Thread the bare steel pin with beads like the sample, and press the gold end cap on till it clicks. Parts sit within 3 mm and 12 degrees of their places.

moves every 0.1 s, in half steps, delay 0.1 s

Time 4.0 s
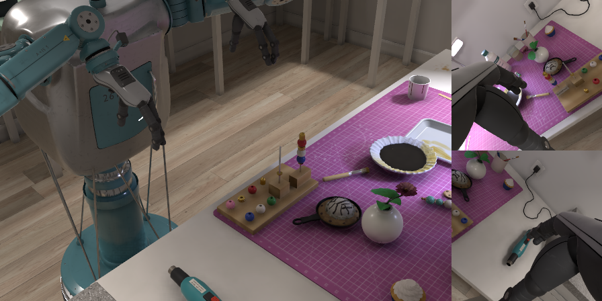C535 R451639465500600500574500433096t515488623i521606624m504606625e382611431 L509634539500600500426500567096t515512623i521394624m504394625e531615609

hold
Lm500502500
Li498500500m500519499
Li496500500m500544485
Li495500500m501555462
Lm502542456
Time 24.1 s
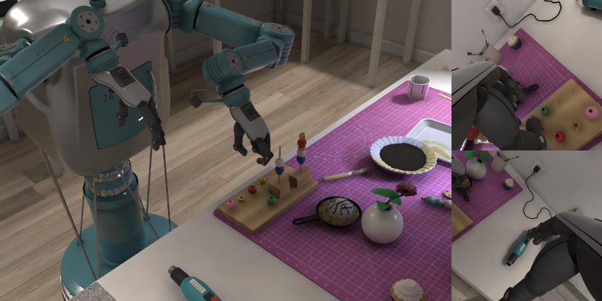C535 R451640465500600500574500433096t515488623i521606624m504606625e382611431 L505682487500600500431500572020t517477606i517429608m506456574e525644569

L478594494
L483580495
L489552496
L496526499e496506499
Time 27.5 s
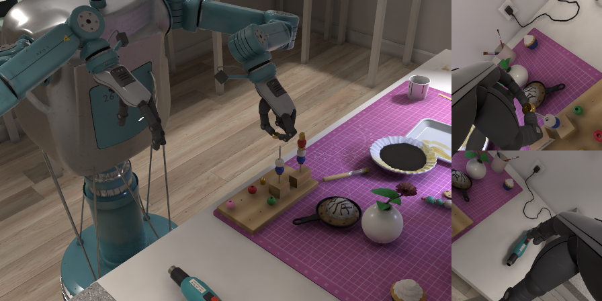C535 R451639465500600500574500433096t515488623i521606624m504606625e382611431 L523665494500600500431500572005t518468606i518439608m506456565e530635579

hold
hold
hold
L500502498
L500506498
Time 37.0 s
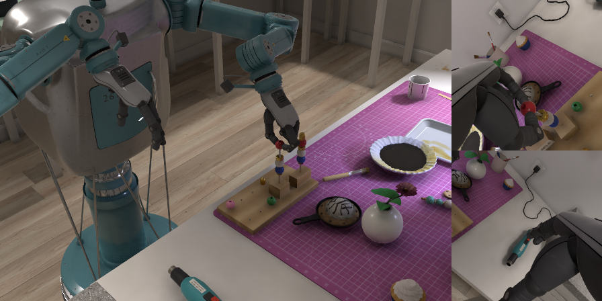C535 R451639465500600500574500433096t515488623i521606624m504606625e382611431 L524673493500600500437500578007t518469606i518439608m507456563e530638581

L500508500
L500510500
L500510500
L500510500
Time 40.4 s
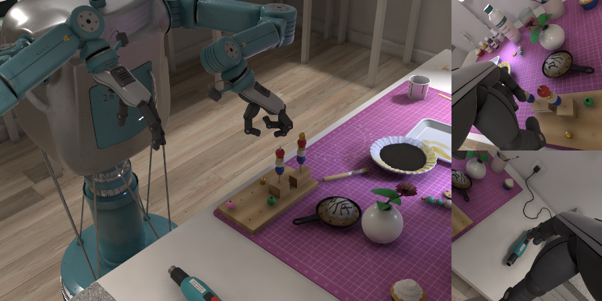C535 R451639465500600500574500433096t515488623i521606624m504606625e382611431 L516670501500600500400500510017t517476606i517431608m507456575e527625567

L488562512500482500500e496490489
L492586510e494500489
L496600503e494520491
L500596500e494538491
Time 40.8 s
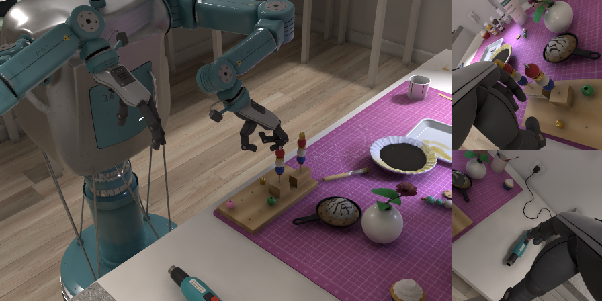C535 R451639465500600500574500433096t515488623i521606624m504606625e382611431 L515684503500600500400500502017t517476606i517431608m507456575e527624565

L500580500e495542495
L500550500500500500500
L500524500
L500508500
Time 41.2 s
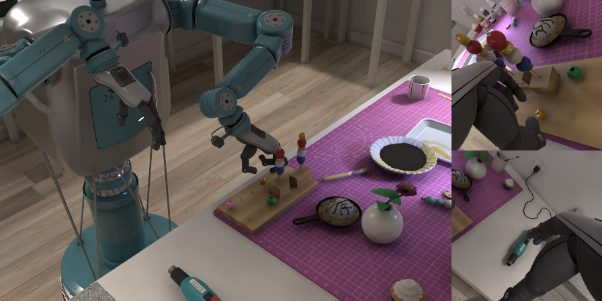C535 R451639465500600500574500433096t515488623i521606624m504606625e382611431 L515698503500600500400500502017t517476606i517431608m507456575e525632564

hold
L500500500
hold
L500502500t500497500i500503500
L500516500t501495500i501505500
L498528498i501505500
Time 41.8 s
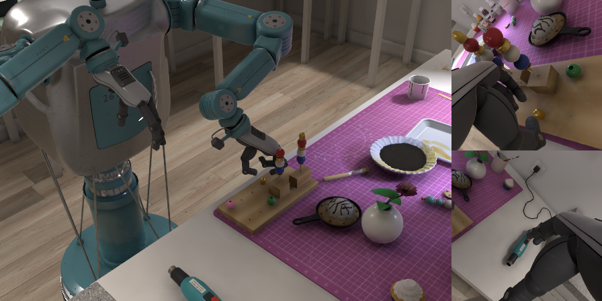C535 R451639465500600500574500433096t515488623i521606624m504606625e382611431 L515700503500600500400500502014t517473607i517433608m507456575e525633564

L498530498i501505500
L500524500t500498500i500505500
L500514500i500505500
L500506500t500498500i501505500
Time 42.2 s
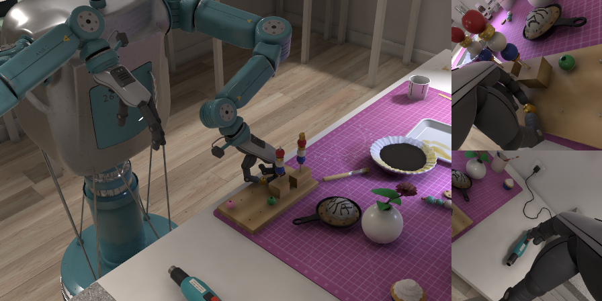C535 R451639465500600500574500433096t515488623i521606624m504606625e382611431 L515705503500600500400500502008t518470607i518438608m507456575e525636563

Lt500497500i501505500
Lt500496500i501505500
Lt500500499i500501499
Lt500499498i500502498m500500499
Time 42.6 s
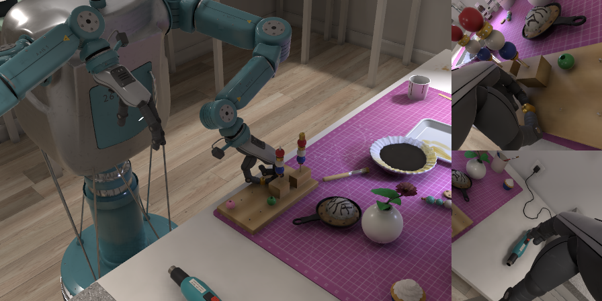C535 R451639465500600500574500433096t515488623i521606624m504606625e382611431 L515705502500600500400500502003t518468607i519442609m507456575e524636563

L500498500t501496498i501504497m500500497
L500484500t501496498
L500464500t501496499i501505498m500500497
L500438500i500506498m500500497e507462503
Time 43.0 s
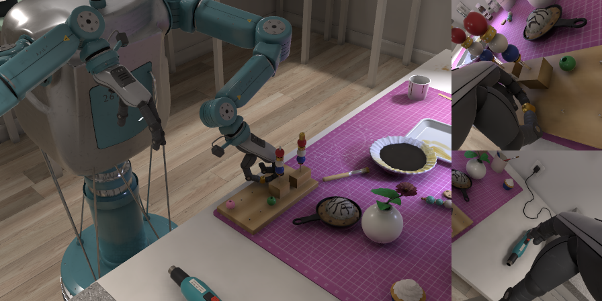C535 R451639465500600500574500433096t515488623i521606624m504606625e382611431 L515703502500600500400500502002t518467606i519442608m507456572e525636563

L500416500t500496498m500500497e507448503
L502402498t500497499i501505498m500500497e507440503
L504400497t500499499i501503498m500500497e502420502
L505398495t499499499m500500497e496402501
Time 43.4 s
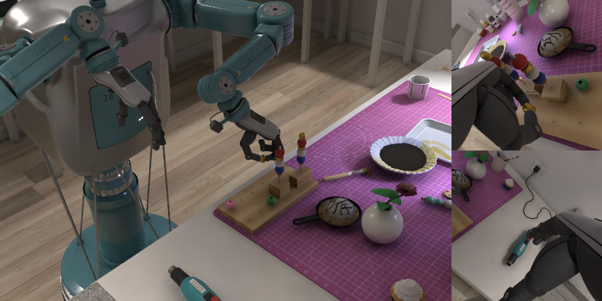C535 R451640465500600500574500433096t515488623i521606624m504606625e382611431 L515685502500600500400500502002t518467606i519443608m507456568e526626564

L509400492m500500499e493412503
L522428479e491450498
L536460467m500500501e492480491
L534484467
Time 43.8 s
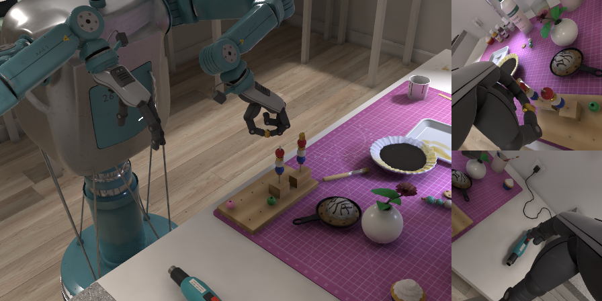C535 R451639465500600500574500433096t515488623i521606624m504606625e382611431 L519667498500600500400500502002t518467606i519442608m507456567e525609564

L524494477
L513500485
L509502492
hold
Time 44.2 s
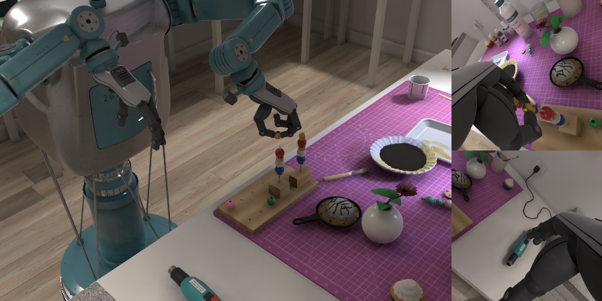C535 R451639465500600500574500433096t515488623i521606624m504606625e382611431 L523666494500600500400500502003t518467606i519442608m507456567e524609563

L502500500
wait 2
L500502498
L502506498
L504510497
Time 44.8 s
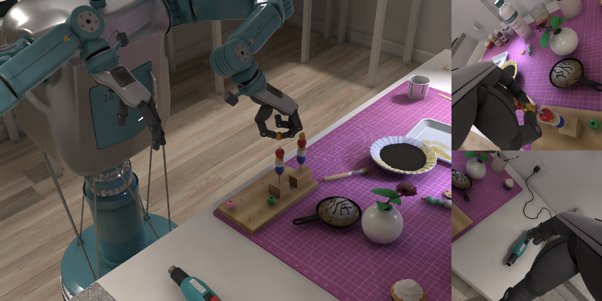C535 R451639465500600500574500433096t515488623i521606624m504606625e382611431 L523667494500600500400500502003t518467606i519442608m507456567e524609562

L504512497
L502512498
L502512498
L502512500
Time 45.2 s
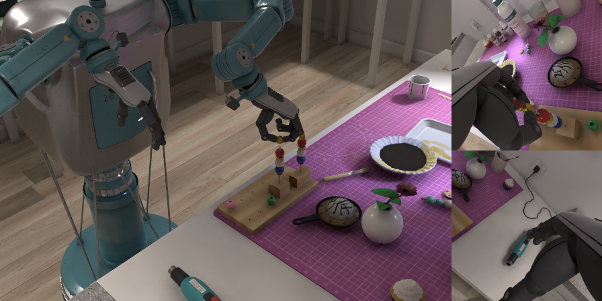C535 R451639465500600500574500433096t515488623i521606624m504606625e382611431 L524669494500600500400500502003t518467606i519442608m507456567e524611562

L500510500
L500508500
L500506500
L500506500
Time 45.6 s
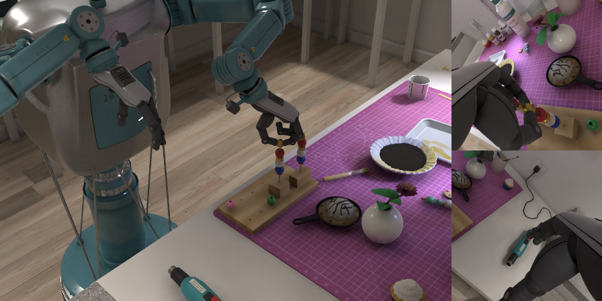C535 R451639465500600500574500433096t515488623i521606624m504606625e382611431 L524671493500600500400500502003t518467606i519442608m507456567e524612562

L500508500
L500508500
L500506500
L500504498
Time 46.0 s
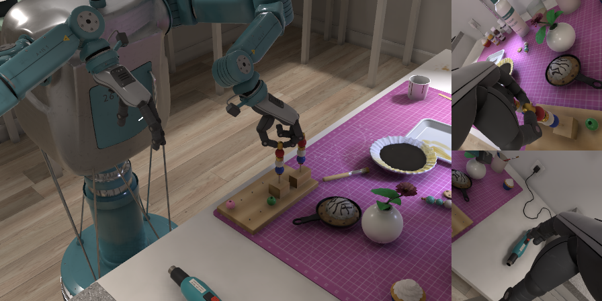C535 R451639465500600500574500433096t515488623i521606624m504606625e382611431 L524672493500600500400500502003t518467606i519442608m507456567e524613562

L500504498
hold
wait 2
Lt500499500i500502499
Lt500500501i500501500
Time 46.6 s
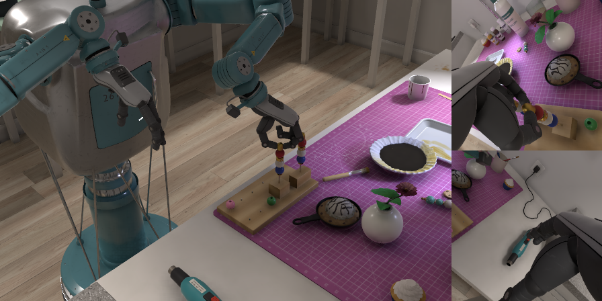C535 R451639465500600500574500433096t515488623i521606624m504606625e382611431 L524673493500600500400500502003t518467606i519442608m507456567e524613561

Lt500501500i500499500
Lt500502501i500498500
Lt500503499i500498499
Lt500504501i500497500
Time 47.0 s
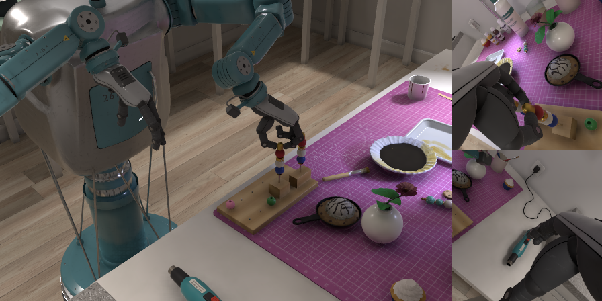C535 R451639465500600500574500433096t515488623i521606624m504606625e382611431 L524673493500600500400500502006t518469607i519440608m507456567e524613561

Lt500503500i500496500
Lt500500499i499496500m500500503
L500496500t500499499m500500505
L500486500m500500505
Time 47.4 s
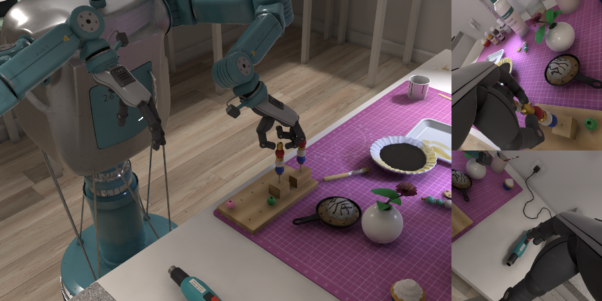C535 R451639465500600500574500433096t515488623i521606624m504606625e382611431 L524673493500600500400500502010t518471607i518436608m507456569e524613561

L500480500m500500504
L500480500
L500486500
hold
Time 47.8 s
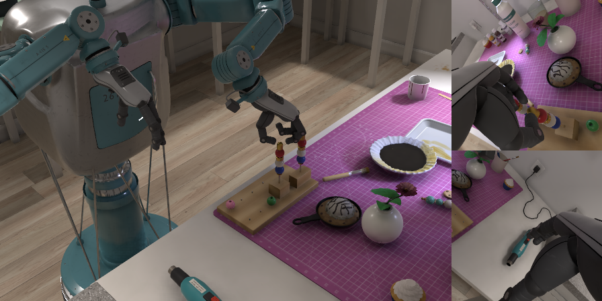C535 R451639465500600500574500433096t515488623i521606624m504606625e382611431 L524669493500600500400500502009t518470606i518435608m507456574e524611562

L500498500
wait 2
Lt500495500i501505500
L498500502
Li500505500
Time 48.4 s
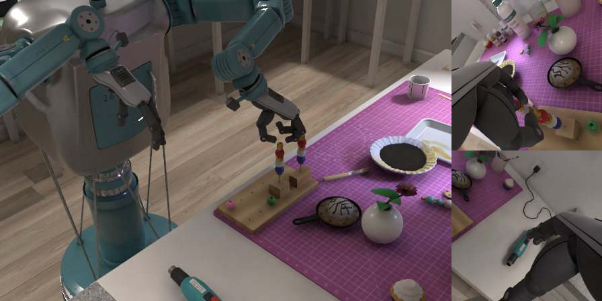C535 R451639465500600500574500433096t515488623i521606624m504606625e382611431 L524669493500600500400500502006t518468606i518438608m507456574e524611562

L498500500i500505500
Lt500499500i500505500
Lt500499500i501505500
Lt500498500i501505500
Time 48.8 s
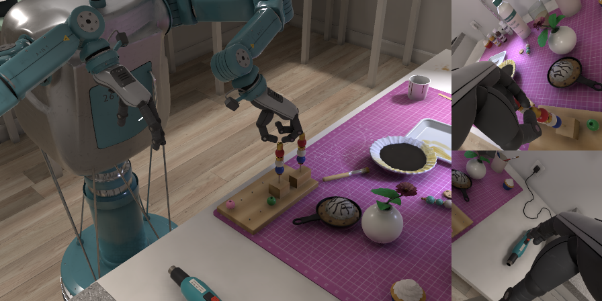C535 R451639465500600500574500433096t515488623i521606624m504606625e382611431 L524669493500600500400500502000t518465606i519444608m507456574e524611562

Lt500497500i501505500
L500502500t500497500
L502508500t500497500
L502512500t500496500
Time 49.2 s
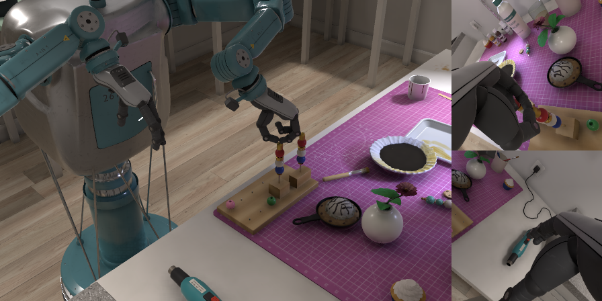C535 R451639465500600500574500433096t515488623i521606624m504606625e382611431 L524669493500600500400500502000t518462607i520449608m507456574e524611562

L502516500t500495500
L500522500
L500526502t500499499i500502499
L500530502t501495497i501506497m500500498
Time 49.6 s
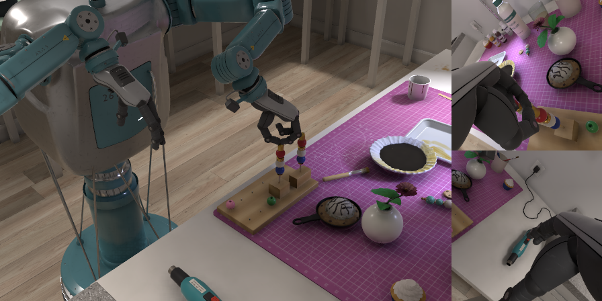C535 R450639465500600500574500433096t515488623i521606624m504606625e382611431 L524670493501600499400501502000t517460606i520448607m507456574e524612562

L500532502t501492495i501509495m500500497
L498530502t501490496i501510496m500500497
Lm500500497
Lm500500497
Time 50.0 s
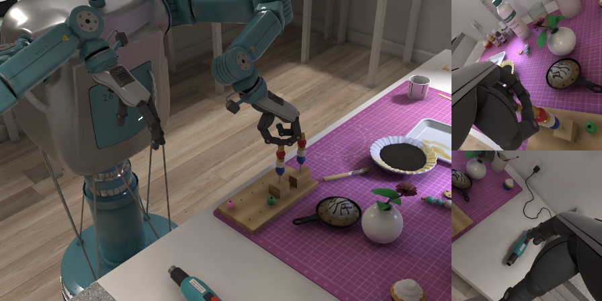C535 R450639465500600500574500433096t515488623i521606624m504606625e382611431 L524670493501600498400501502000t518460604i521450605m507456570e524613562

Lm500500497
Li500508497m500500497
L502502500502500502500m500500497
L500502502504500501500m500500497
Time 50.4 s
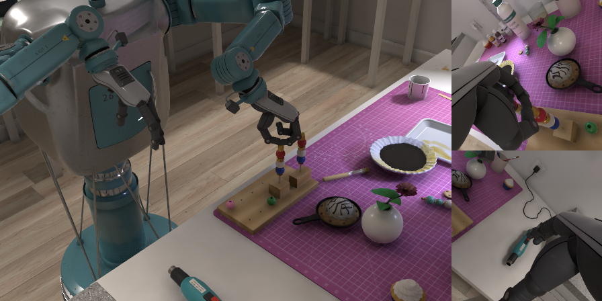C535 R450640465500600500574500433096t515488623i521606624m504606625e382611431 L524670493500600499400501502000t517460605i521450606m507456566e524612562

L499504504m500500497
hold
L498506502t502491495m500499498
hold
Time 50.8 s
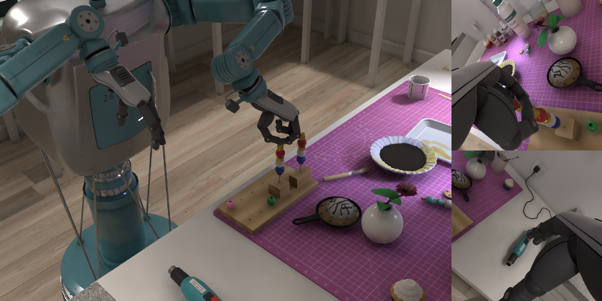C535 R451639465500600500574500433096t515488623i521606624m504606625e382611431 L524670493501600500400501502000t517460605i520450607m507455563e524612562

hold
L498486502t502494499i500506498m500500501
L497462505t502508511i498490512m500501505
L489440516t499529518i496469518m500501509e501464518
L480434534t498535515i495458515m500501506e499442527
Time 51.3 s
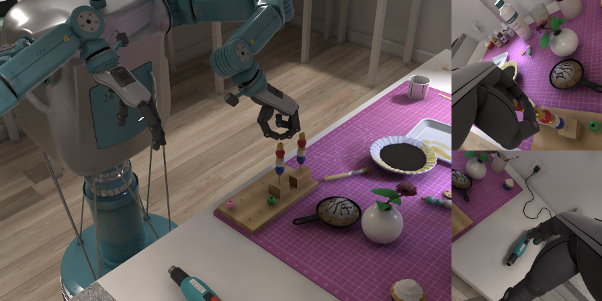C535 R451639465500600500574500433096t515488623i521606624m504606625e382611431 L523665494500600500400500502000t518463612i518446614m507456566e524611562

L468446555t499528508i498467507m499500506e497428539
Re498496500 L459466571t499517502i499483501m499500504e499436547
L454476576t499509501e497444547
L457482571e496454544
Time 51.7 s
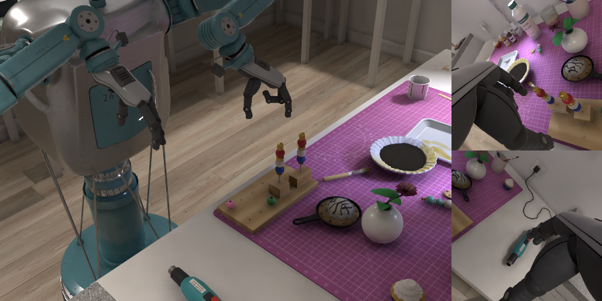C535 R451640465500600500574500433096t515488623i521606624m504606625e382610431 L515654508501600499400501502052t516499625i515406626m506457574e524595572

L467486553t499502500e492460532
L478492535e490466520
L489498518e492478512
hold
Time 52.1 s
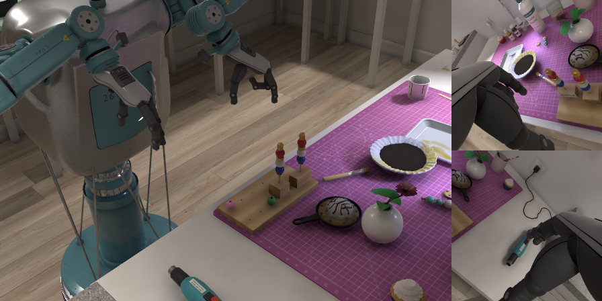C535 R451639465500600500574500433096t515488623i521606624m504606625e382610431 L510652516501600499400501502054t515501625i515406626m506456574e522589577

hold
hold
hold
hold
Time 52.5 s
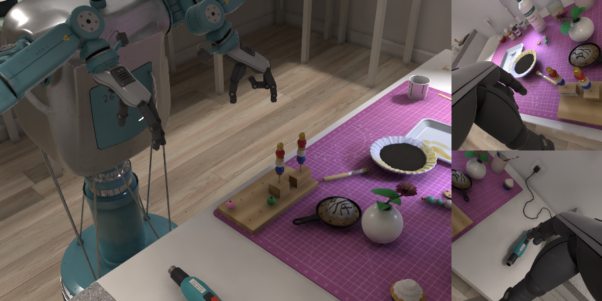C535 R451639465500600500574500433096t515488623i521606624m504606625e382610431 L510652517500600500400500502054t515501625i515406626m506456574e522588578

hold
hold
hold
hold
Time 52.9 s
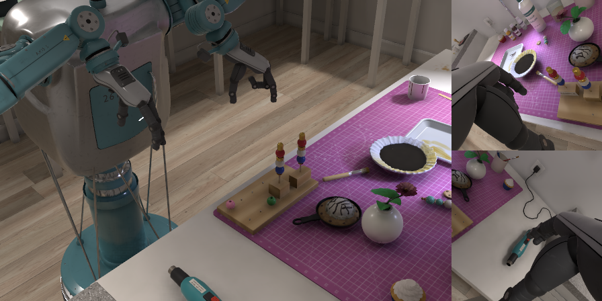C535 R451639465500600500574500433096t515488623i521606624m504606625e382610431 L510652517500600500400500502054t515501625i515406626m506456574e522588578

hold
hold
hold
hold
